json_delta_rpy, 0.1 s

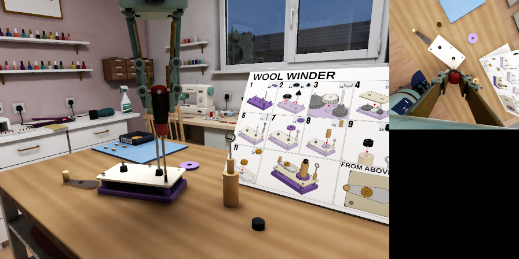R 609 16 218, 0 0 -100, 67 -74 0, 31. Base. Camera 208 -296 270, 84 49 -22, 50 -87 -4

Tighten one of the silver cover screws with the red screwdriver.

{"arm": {"rotation": {"roll": -0.1, "pitch": 0.0, "yaw": -8.8}, "grip": 0.00}}
